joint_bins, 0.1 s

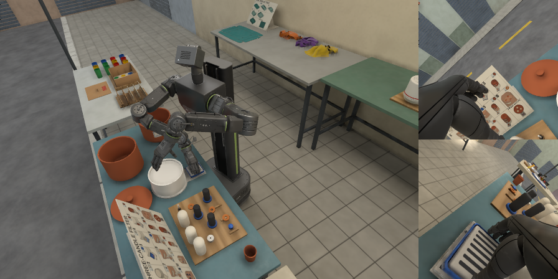R joints 83 1 -117 113 38 -45 60, 292 158 753, 1 -1 -100, 24 97 -1, 81, tips 12 -8 104, 18 87 105, 3 86 105, -11 86 102, -23 82 89. L joints 134 66 -112 105 94 -71 29, 520 299 1093, 0 0 -100, -98 17 0, 81, tips 13 10 103, 18 -89 104, 3 -90 105, -11 -90 102, -24 -88 86. Torso joints 634. Base. Camera 823 1033 1858, -46 -60 -66, -73 68 -11

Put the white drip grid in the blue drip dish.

133 129 131 132 134 126 128 255 128 128 128 128 129 128 128 129 128 128 129 128 128 128 128 127 132 127 129 126 128 127 255 128 126 128 128 130 128 128 130 128 128 130 128 128 129 129 128 128 128 128
